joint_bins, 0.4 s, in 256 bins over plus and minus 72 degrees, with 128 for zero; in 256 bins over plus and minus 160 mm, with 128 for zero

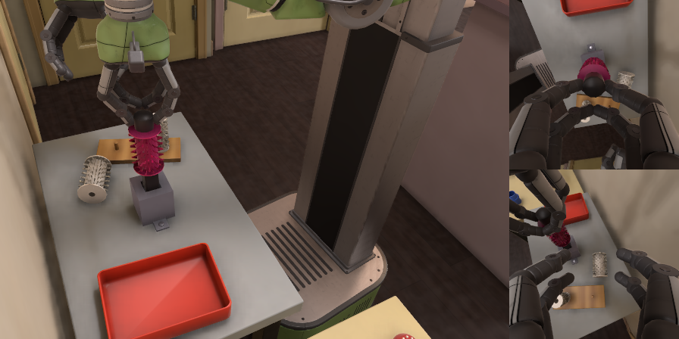R joints 3 -19 55 76 73 -110 68, 529 -70 221, 31 59 -74, 88 -47 0, 59, tips 18 -38 147, 18 37 146, -18 37 146, -18 -37 146. L joints -20 -9 68 51 124 143 -57, 492 49 205, 0 0 -100, 93 -36 0, 22, tips 18 18 146, 18 -20 146, -18 -6 142, -18 6 142. Torso joints 801. Base. Camera 682 576 591, -46 -58 -67, -82 56 7

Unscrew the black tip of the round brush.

128 128 128 128 128 128 128 118 128 128 128 128 128 128 128 128 128 128 128 128 130 142 107 140 119 139 209 16 128 128 128 128 128 128 128 128 128 128 128 128 128 128 128 128
